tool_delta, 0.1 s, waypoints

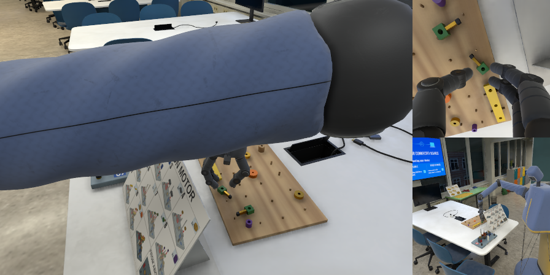R 51 591 635, -3 100 0, -99 -3 13, 31, tips 0 -28 176, 15 26 178, -15 26 178. Base. Camera 650, 0 56 83, 100 1 0

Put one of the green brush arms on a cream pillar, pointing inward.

R500499524500500499482t500511500i500488500m500487500 B500500500
